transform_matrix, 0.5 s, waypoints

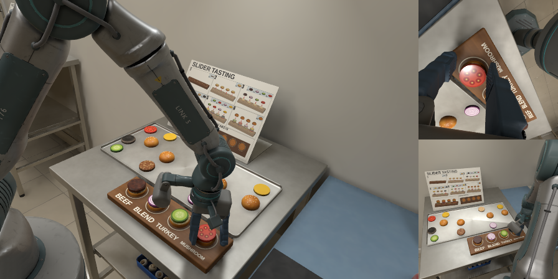R 182 -396 50, -2 11 -99, -10 99 11, 59. Base. Camera -321 -434 648, 85 4 -52, 8 -99 6
matrix: -0.994 -0.103 -0.018 0.182 -0.105 0.988 0.110 -0.396 0.007 0.111 -0.994 0.050; gripper: 0.059
base: 0.000 0.000 0.000

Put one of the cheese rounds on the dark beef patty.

matrix: -0.994 -0.103 -0.018 0.181 -0.105 0.988 0.110 -0.394 0.006 0.111 -0.994 0.054; gripper: 0.060
